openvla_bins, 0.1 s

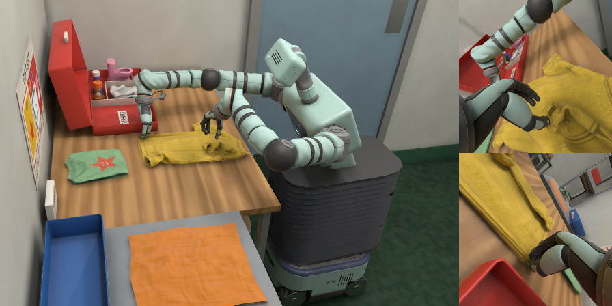R -322 -67 1663, -25 84 48, 27 54 -80, 0, tips 13 36 103, 18 47 105, 3 47 104. L -62 -69 1591, -8 84 54, 71 43 -55, 33, tips 13 -17 104, 18 -62 105, 3 -62 105. Base. Camera 1671, 7 -84 -55

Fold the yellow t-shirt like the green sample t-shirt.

128 128 128 128 128 128 0 128 128 128 128 128 128 128 128 128 128 130 128 129 129 130 105 128 128 128 128 128 128 128 128 128 128 128 128
